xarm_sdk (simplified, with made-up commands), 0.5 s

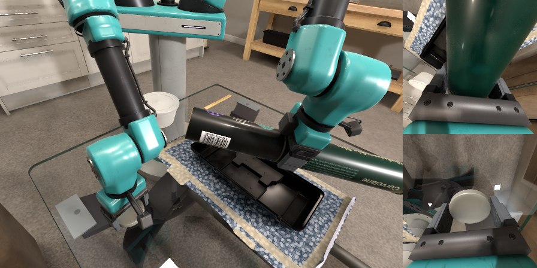R 707 4 15, 0 0 -100, 82 -57 0, 76. L 636 370 193, -16 -16 -97, 98 -11 -14, 72. Camera 975 165 502, -77 2 -63, -3 100 7
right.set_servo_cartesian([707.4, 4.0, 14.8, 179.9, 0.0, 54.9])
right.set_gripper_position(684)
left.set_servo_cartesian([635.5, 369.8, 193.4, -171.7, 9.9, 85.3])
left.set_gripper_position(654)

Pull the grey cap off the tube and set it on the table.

right.set_servo_cartesian([707.2, 4.1, 13.9, 180.0, 0.0, 54.9])
right.set_gripper_position(810)
left.set_servo_cartesian([635.6, 370.0, 193.9, -171.7, 9.7, 85.3])
left.set_gripper_position(567)
